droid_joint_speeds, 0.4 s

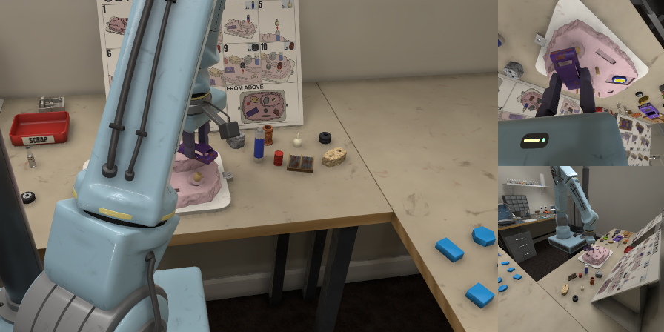R joints -50 29 28 120 -33 42 -55, 190 404 103, -1 0 -100, -67 -74 1, 29. Torso joints 506. Camera 134 -321 631, 17 77 -61, 98 -18 4

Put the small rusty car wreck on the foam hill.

[-0.01, -0.02, 0.17, 0.08, -0.13, 0.01, -0.37, 0.67, 0.000]
